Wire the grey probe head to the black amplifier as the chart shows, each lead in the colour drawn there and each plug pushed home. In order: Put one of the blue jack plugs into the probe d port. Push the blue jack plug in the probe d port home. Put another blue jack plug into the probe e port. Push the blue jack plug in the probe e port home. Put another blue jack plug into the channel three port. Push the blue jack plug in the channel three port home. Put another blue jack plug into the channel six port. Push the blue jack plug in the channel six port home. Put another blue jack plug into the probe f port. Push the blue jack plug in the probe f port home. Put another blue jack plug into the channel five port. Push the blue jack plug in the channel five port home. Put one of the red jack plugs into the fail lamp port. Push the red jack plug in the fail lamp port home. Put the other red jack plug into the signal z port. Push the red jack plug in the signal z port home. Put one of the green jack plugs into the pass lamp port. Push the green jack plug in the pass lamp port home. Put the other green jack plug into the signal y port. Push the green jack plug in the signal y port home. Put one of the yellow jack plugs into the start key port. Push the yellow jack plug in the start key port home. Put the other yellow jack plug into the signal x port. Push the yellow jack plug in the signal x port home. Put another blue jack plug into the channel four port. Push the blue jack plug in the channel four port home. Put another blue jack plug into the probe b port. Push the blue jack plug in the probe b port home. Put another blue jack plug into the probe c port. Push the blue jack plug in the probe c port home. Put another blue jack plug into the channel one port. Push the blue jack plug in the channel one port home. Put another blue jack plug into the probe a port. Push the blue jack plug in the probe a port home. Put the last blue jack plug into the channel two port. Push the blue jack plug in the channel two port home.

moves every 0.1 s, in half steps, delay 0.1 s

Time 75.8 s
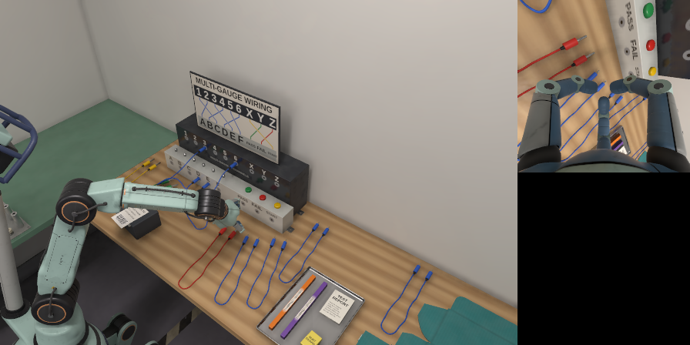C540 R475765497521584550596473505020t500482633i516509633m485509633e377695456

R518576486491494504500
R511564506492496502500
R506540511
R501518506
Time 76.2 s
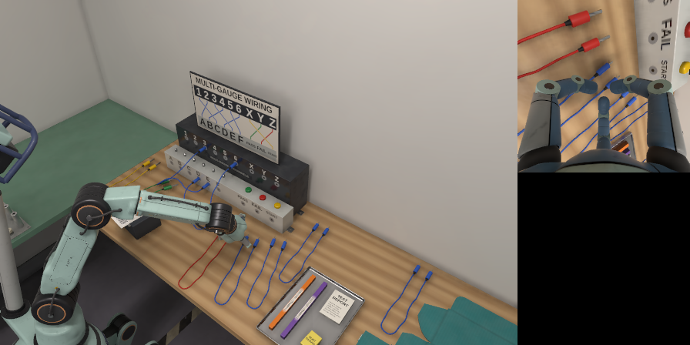C540 R478778496518587547596475510020t500482633i516509633m485509633e384699457

hold
hold
hold
R505518515
R512536530
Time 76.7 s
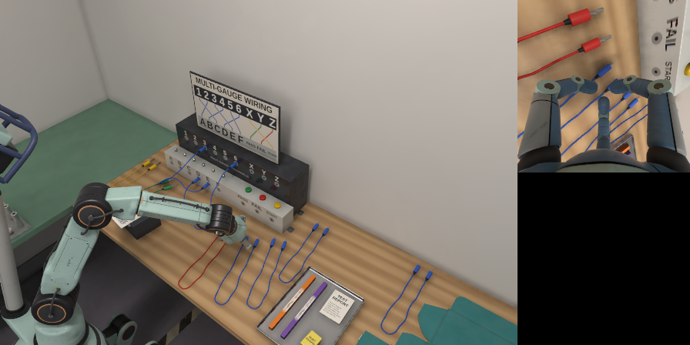C540 R478779496518587547596475510020t500482633i516509633m485509633e384699457

R514544536
R510540529
R506538517
R504532507
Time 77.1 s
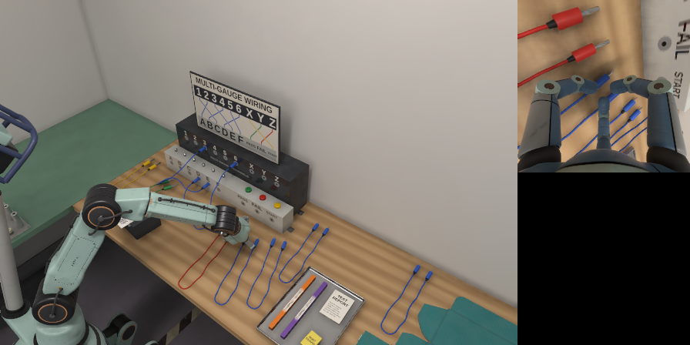C540 R480788503518587547596475510020t500482633i516509633m485509633e389703460

R500526502
R500518500t500505500i496498500m505497500
R500510500
R500506500t500505500i496498500
